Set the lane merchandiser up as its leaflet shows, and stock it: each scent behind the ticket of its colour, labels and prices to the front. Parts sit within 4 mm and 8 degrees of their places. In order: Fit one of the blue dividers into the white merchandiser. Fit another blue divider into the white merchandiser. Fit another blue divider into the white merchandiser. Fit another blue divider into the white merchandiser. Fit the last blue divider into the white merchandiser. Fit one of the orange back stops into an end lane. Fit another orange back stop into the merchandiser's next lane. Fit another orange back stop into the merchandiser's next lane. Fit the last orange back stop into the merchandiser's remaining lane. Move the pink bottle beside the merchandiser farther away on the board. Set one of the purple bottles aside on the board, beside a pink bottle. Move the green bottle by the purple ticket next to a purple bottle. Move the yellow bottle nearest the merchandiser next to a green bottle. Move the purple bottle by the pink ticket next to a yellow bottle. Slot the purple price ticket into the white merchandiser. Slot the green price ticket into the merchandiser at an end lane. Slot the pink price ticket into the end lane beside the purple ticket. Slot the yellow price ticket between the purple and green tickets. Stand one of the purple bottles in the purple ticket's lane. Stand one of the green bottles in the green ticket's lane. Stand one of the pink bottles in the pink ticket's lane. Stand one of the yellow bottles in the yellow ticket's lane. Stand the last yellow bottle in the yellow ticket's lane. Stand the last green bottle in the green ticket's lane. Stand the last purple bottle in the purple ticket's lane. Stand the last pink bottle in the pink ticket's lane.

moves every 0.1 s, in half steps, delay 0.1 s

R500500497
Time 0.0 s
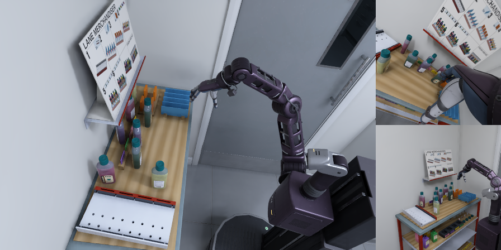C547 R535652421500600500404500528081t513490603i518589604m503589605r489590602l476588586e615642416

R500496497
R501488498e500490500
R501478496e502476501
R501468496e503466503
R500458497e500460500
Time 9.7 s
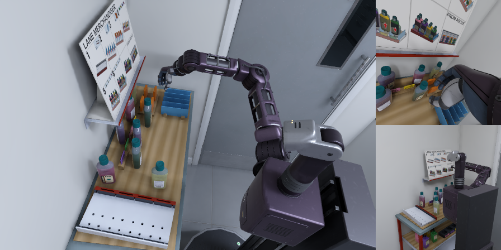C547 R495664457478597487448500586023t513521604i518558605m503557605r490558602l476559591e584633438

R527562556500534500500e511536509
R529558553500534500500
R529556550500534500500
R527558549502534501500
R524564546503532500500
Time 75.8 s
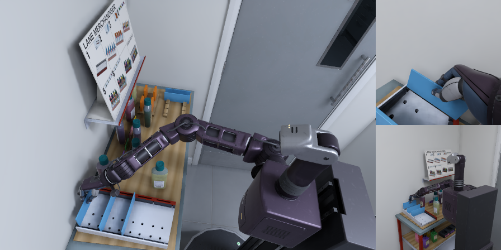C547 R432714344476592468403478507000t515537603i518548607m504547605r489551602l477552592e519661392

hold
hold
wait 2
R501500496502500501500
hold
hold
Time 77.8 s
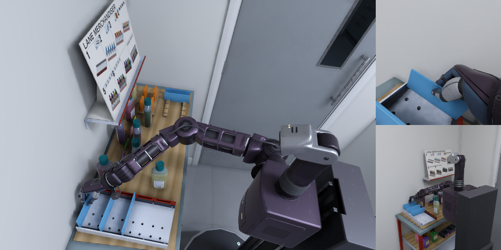C547 R432717343476592468403477507000t515537603i518548607m504547605r489551602l477552592e519663392

R500508497
R500508497
R501508498
R503508497
R503506497
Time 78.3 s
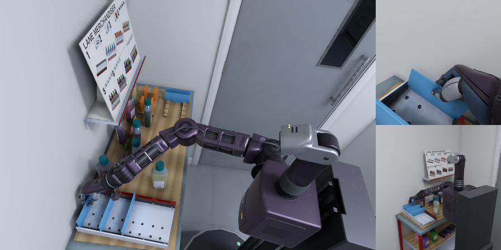C547 R432720343476592468403477507000t515537603i518548607m504547605r489551602l477552592e519665391

hold
hold
hold
Rt500510496i500494498m499500500
Rt500499500i500499500m500499500
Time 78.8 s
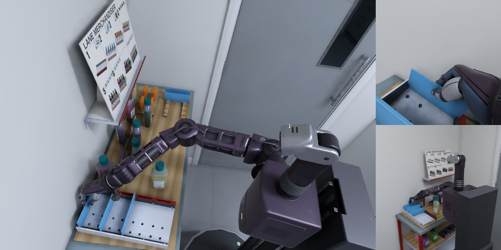C547 R432720343476592468403477507000t515537603i518549607m504547605r489551602l477552592e519665391

Rt500498500i500502500m500502500r500502500l500502500
Rt500495500i499503499m501503499r500505500l500505500
Rt499489500i500511498m501510499r500510500l500509500
Rt498486500i500510498m500510500r500506500l500506500
Rt498490500i500505499m499505500r500501500l500501500
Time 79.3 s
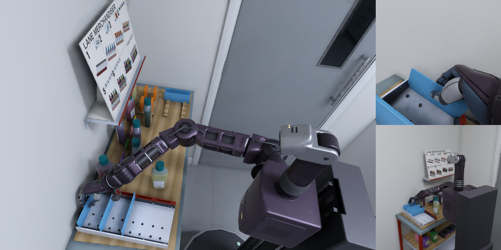C547 R432720343476592468403477507017t514527604i518557605m505556605r489559602l477560592e519665391

Rt499495501i500499500
Rt499499501m499499500
hold
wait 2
R501492498
R501484498
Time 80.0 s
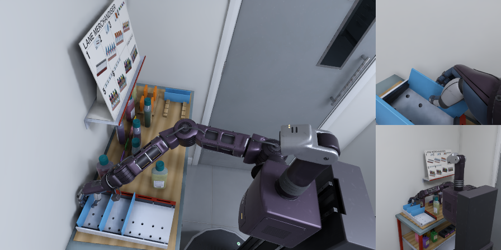C547 R432720343476592468403477507022t513522605i518556605m503557605r489557602l477558592e519665391

R501470496
R501456496
R505440497501502498500
R510430500503504497500
R520420504501508496500e507434516
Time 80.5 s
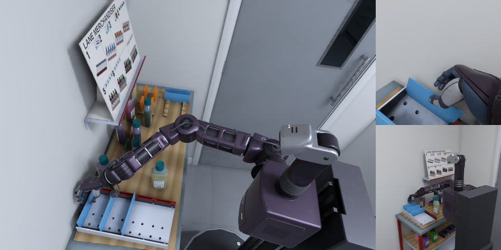C547 R432709343476592469403478508021t513522605i518556605m503557605r489557602l477558592e519656394

R529416506502512494500
R539412506505516491500
R543416507505518491500
R542422506505516491500e521436509
R539432506505514491500e519442505
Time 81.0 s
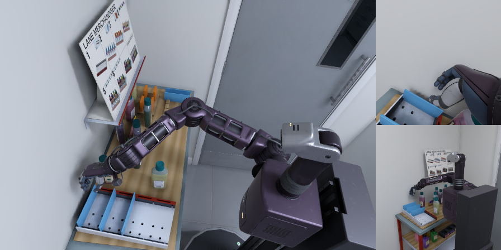C547 R441687346478594474404483520021t513522605i518556605m503557605r489557602l477558592e523638398

R533444504504512493500e516454503
R529452503502510494500
R520468501502506494500
R511480499501504496500
hold
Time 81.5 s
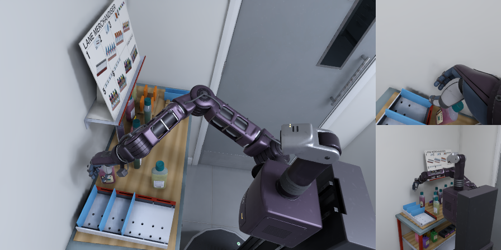C547 R448675347481596479405488529021t513522605i518556605m503557605r489557602l477558592e526630399

R503496497
hold
hold
hold
B495493503
B488482508
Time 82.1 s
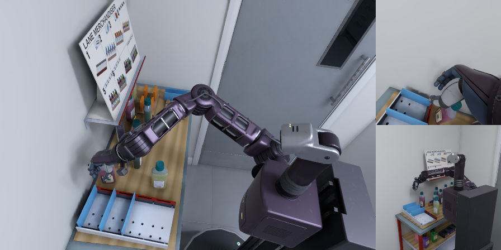C547 R449674347482596479405488529021t513522605i518556605m503557605r489557602l477558592e527630399

B480470514
B473460518
B469454520
B469453521
B470455520
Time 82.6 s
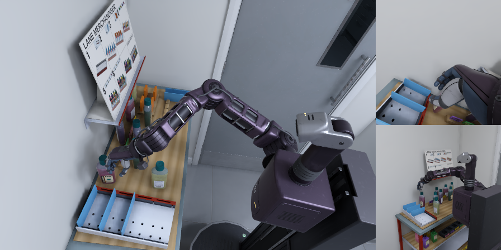C547 R466674354483596478403488523021t513522605i518556605m503557605r489557602l477558592e541630412

B474462517
B481471513
B489483508
hold
hold
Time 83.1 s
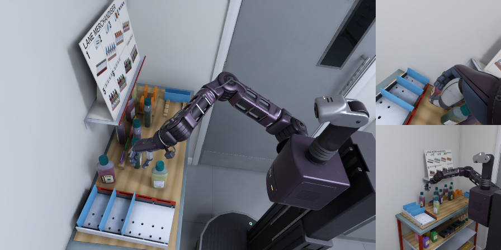C547 R479674360484596476402488518021t513522605i518556605m503557605r489557602l477558592e549630419

hold
hold
hold
R504498501
hold
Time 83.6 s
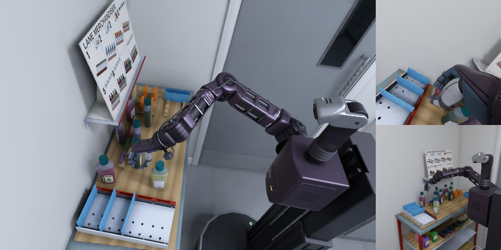C547 R478674360484596477402488518021t513522605i518556605m503557605r489557602l477558592e550630420

hold
hold
hold
R503498505500502500500t500501500i500499500m500499500r500499500l500499500
R505498512500504500500t500505499i500497500
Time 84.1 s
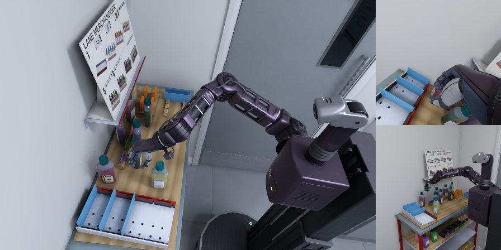C547 R478674360484596477403488519021t513523605i518556605m503556605r489557602l477558592e550630420

R508498525500508500500t500501500i500499500m500501500
R511500537500510500500m500499500
R514500556500514500500
R519500568500518500500
R522500580502522501500e531492547
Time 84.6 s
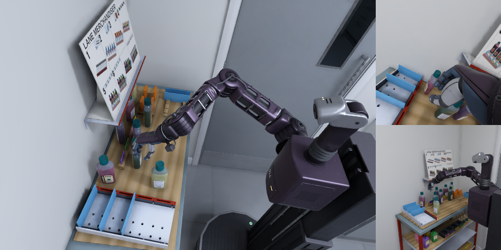C547 R481674373481596478405488530019t513524605i518555605m503555605r489556602l477557592e554630429

R522500586502524501500e536492548
R523498589501524498500e536498551
R521498590501524498500e537502549
R520500589500524500500e538502545
R521502588500524500500e538504542
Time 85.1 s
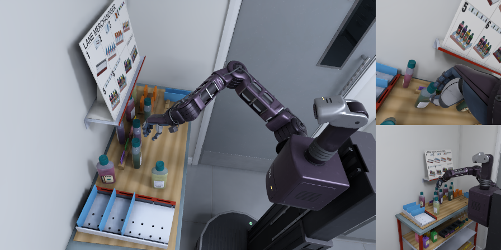C547 R486674398477596483414488550019t513524605i518555605m503555605r489556602l477557592e564629442

R521502588501526498500
R519504586501526498500
R519506586500526500500
R521506590502528501500e537508533
R524506590503528500500e538504529
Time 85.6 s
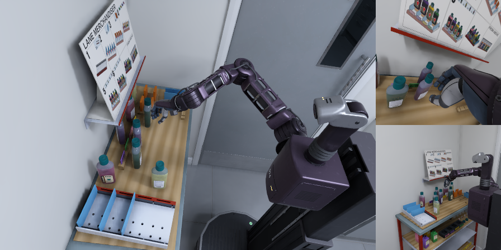C547 R491676422473596489429488569019t513524605i518555605m503555605r489556602l477557592e574632452

R527506587501528498500e538494523
R526508584500528500500e535496521
R525508586500530500500e532506521
R524508587500530500500e527514520
R521506590503530500500e526514519
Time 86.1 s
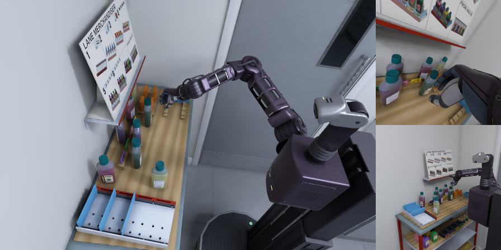C547 R497678446472596496450489586019t513524605i518555605m503555605r489556602l477557592e583633458

R523506589503530500500e521512515
R522508586500530500500e518512512
R521508588500532500500
R521510588500532500500
R521512588503530500500
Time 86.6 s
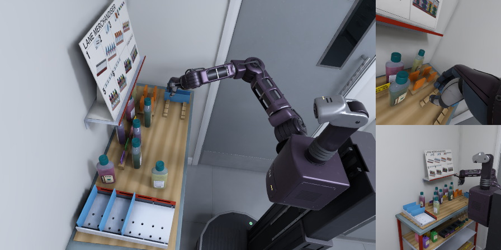C547 R503681471472596504476489596019t513524605i518555605m503555605r489556602l477557592e587636461

R521512588503530500500
R521514588502530501500e500508503
R522520583500528500500
R523530579500526500500
R521544575503522500500
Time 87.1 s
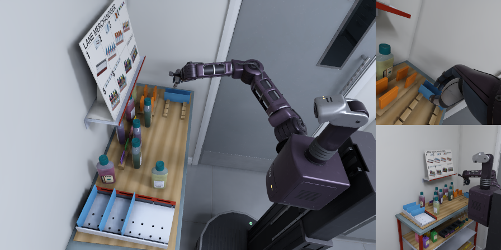C547 R508686495474596511501489599019t513524605i518555605m503555605r489556602l477557592e587640462

R518558567503518500500
R514566556502514501500
R510570542
R509570530502504501500
R506558518
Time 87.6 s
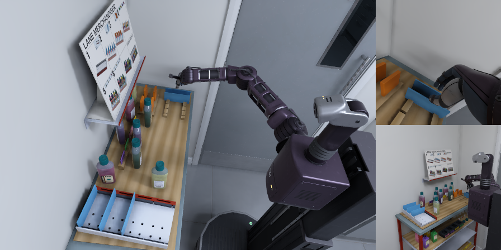C547 R512704509476596515512488599019t513524605i518555605m503555605r489556602l477557592e584649462

R504546511500500500500
R504530508
R505518504
R503506500
R501500498
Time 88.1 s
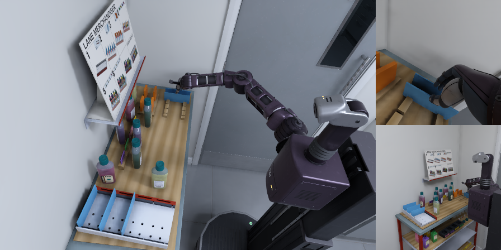C547 R512712512476596515512488599019t513524605i518555605m503555605r489556602l477557592e582653461

hold
hold
R503502497
R504506495
R505512497
R504518498
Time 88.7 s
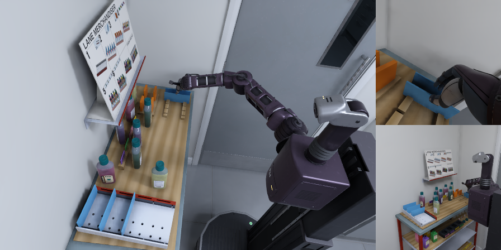C547 R512714512476596515512488599019t513524605i518555605m503555605r489556602l477557592e582654461

R504526498
R504530495
R503528497
R500522497
R498514496
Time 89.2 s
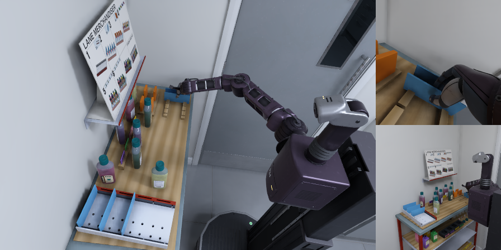C547 R513721512476596515512488599019t513524605i518555605m503555605r489556602l477557592e581657461

R501510496
hold
hold
hold
Rt502516498i500492500m500492501r500495500l500495500
Rt503520495m500492500
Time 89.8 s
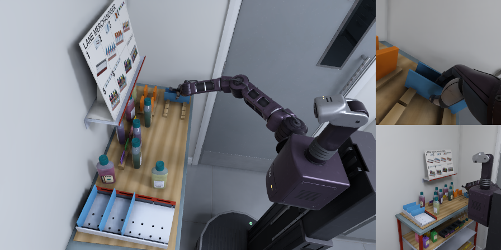C547 R513723512476596515512488599018t513524605i518555605m503555605r489556602l477557592e580658460

Ri500493500m500493500
Rt501510496
Rt502515494i500494499m500494499
Rt502520490i499491497m500492497
Rt503525487i499492498m500489496
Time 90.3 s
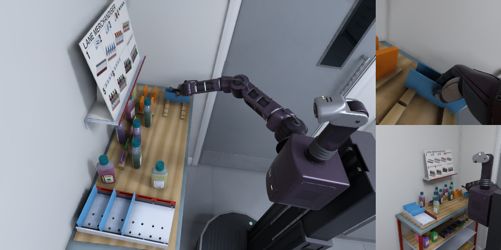C547 R513723512476596515512488599000t515538602i518550607m503550607r489551602l477553592e580658460

Rt504528483m501487493r500498500
Rt504530479l500499499
Rt505531476i500490497r501496500l500497499
hold
hold
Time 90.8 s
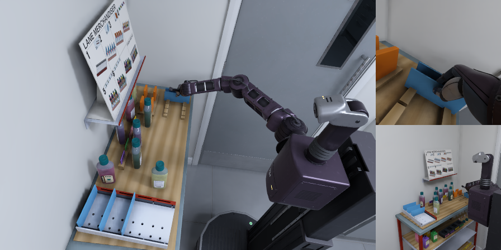C547 R513723511476596515512488599000t515542602i518552607m503551607r490552603l476554592e580658460

R500492497t499504498r500498499l501498500
R500482497t499505497r500497497l502497500
R500468497r499496497l502496500
R501456496t499512495r499497497l501498500
R501438493500500500500t500518491r499500500l499501500
R502426488503496500500t501523488i499492497m501492495r500502502
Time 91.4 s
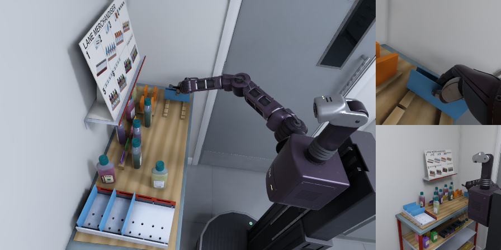C547 R512716511476596515512488599000t515537603i518549606m503546605r489548600l478550592e583654462

R502418478504488501500e531460513
R501414470507482501500
R502410460507478501500
R500412453507476501500
R497422441507472501500
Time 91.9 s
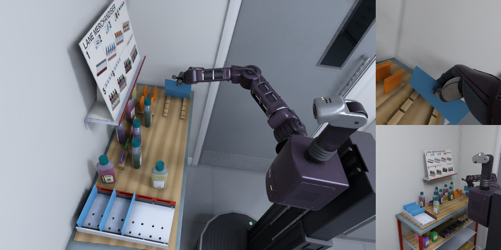C547 R512693504473595516498483599000t516540602i518552607m505547605r489550602l477552592e593645465

R493436430504470501500
R489450419503470500500
R487460409503470500500e514484501
R487474406500470500500e507486501
R485484405499470502500e503490500
